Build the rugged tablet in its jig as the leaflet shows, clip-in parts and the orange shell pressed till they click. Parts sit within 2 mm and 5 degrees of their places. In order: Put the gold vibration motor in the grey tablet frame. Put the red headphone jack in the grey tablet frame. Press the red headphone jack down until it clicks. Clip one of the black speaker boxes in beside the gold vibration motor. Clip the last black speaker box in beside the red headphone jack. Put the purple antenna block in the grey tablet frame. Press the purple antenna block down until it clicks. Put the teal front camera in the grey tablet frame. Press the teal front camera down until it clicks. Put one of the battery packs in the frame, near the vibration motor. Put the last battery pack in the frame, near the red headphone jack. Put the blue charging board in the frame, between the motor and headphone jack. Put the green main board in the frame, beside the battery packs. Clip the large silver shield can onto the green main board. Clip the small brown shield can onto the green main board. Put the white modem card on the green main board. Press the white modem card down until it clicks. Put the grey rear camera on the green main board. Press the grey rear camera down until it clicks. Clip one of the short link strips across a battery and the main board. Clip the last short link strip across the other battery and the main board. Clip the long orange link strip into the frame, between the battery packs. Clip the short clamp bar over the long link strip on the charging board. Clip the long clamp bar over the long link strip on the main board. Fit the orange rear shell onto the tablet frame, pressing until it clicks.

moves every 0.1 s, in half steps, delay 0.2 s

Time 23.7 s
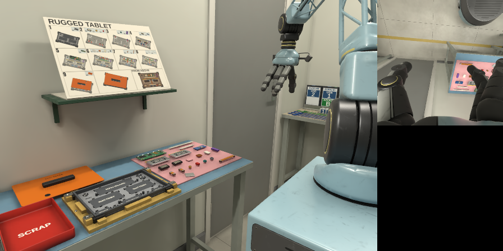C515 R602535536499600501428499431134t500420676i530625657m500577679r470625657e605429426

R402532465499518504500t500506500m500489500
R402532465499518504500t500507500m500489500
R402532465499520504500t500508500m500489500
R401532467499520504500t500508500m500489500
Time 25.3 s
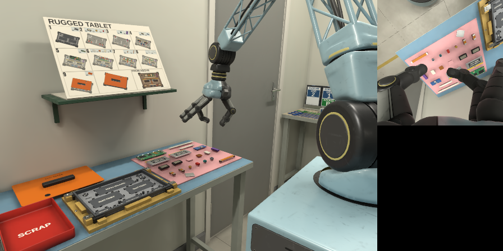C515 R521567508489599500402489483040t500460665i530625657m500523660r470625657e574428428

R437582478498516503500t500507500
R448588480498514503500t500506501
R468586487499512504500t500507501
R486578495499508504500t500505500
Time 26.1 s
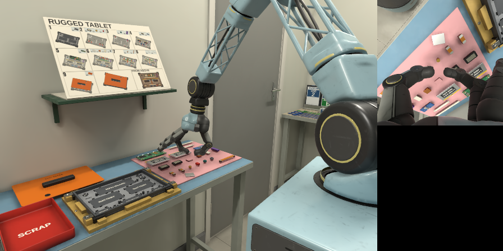C515 R500598500485599500401485504018t500476658i530625657m500517660r470625657e559441443

Rt500502500i500500499m500501500r500500499
Ri500501499r500501499
R500502500
R499512502
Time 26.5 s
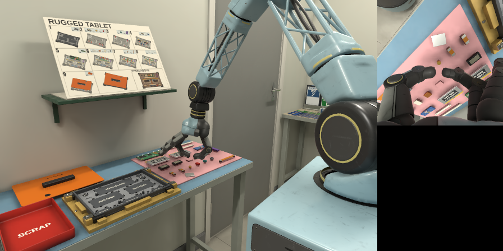C515 R500601500485599501401485504012t500479657i530622658m500515659r470622658e558442444

R499524502
R496534502
R497536500
R496532499
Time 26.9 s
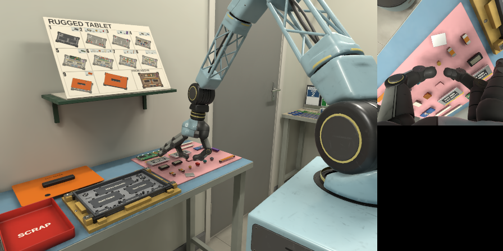C515 R500603500485599501401485504014t500480658i530625657m500518660r470625657e557444446

R496524499
R497512500
hold
hold
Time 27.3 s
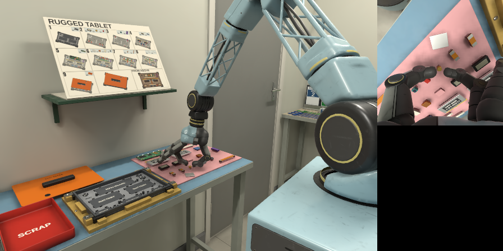C515 R499610500485599501401485504014t500480658i530625657m500518660r470625657e555448450

hold
Rt500504500m500497500
Rt500505500m500495500
Rt500505500
Rt500504500m500495500
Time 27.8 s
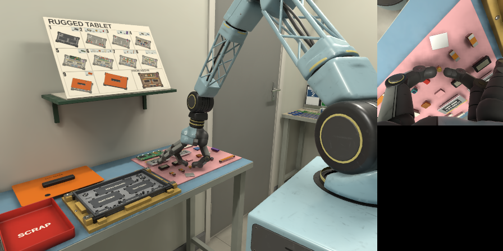C515 R499611500485599501401485504012t500482658i530625657m500517660r470625657e555448450

Rt500504500m500495500
Rt500499500m500499500
Rt500500499i500498501m500497498r500498501
Rt500502497i500494505m500494495r500494505
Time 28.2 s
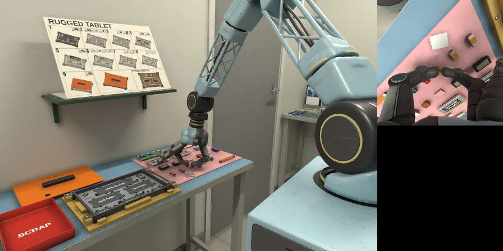C515 R499610500485599501401485504004t500485659i530625657m500513661r470625657e555448450

Rt500504497i500493506m500493495r500493506
Ri500492506m500493496r500492506
Rt500505497i500492506r500492506
R500498500i500492506r500492506
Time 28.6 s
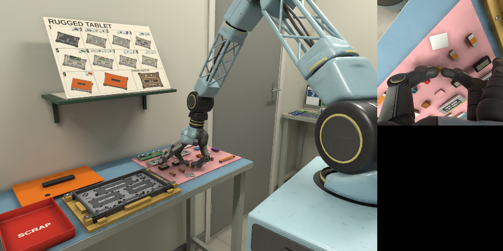C515 R499611500485599501401485504004t500484658i530619662m500512660r470619662e555448450

R500488500i500492505r500492505
R500474497i500492505r500492505
R490464486500506500500i500492505r500492505
R474460467498516499500i500492505r500492505
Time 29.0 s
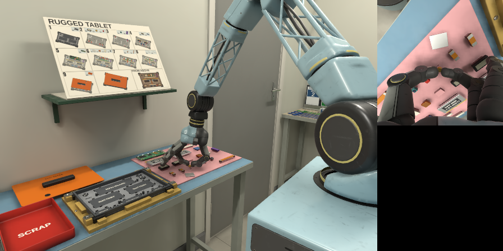C515 R499608500485599501401485504004t500484658i530607670m500512660r470607670e555447448

R460466449497530498500i500492504r500492504
R452476439496540495500
R451486434496546495500i500495502m500493497r500495502
R452494436496550495500
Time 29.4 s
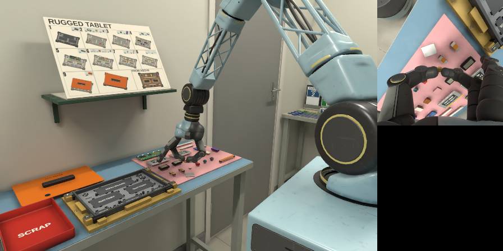C515 R492601491486599502404486524004t500484658i530598675m500512660r470598675e548440438

R454498440496552495500
R456500442496552495500
R457498443496554495500
R458498445498554496500
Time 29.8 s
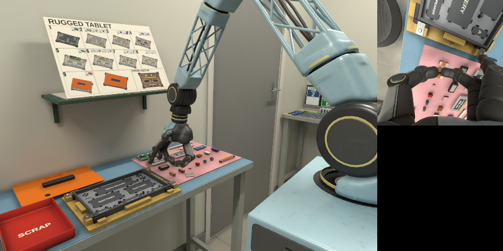C515 R484601480490599503416490554004t500484658i530596676m500512660r470596676e538438429

R458500448499554494500
R461500448499554494500
R459500447501556496500
R461500448501556496500
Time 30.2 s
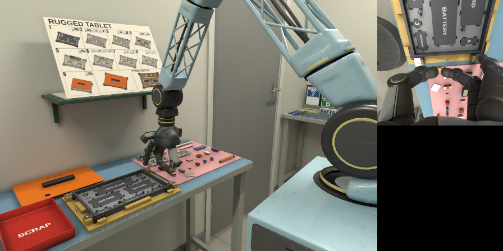C515 R475600468495600505444493583004t500484658i530596676m500512660r470596676e525438416

R459500447502556497500
R459500447502556497500
R458500445502558497500
R456500444505558496500
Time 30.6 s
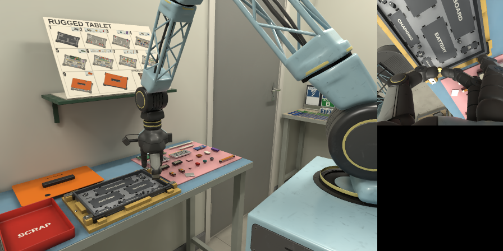C515 R467600457499600506482494598004t500484658i530596676m500512660r470596676e514439402

R454502440505558496500
R452500436507560497500
R450502435507560497500
R448504429507560497500
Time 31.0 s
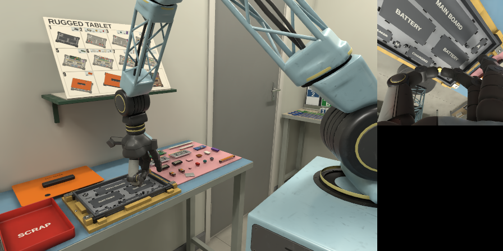C515 R456600443505600508530490595004t500484658i530596676m500512660r470596676e501443381

R445506429507554500500
R449510434507546500500
R461516448506534499500
R474520464503524500500
